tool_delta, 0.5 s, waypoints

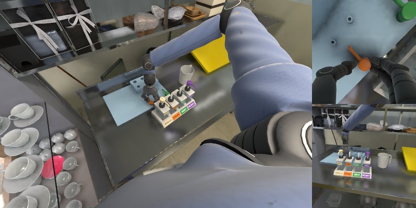R -42 765 588, 0 100 1, 94 0 -33, 36, tips 0 -31 176, 15 28 178, -15 28 178. Head -24 53. Camera 804, 0 80 59, 100 0 0

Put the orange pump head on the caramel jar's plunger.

R499500502500500501478t500507499i500492499m500494499 E500500
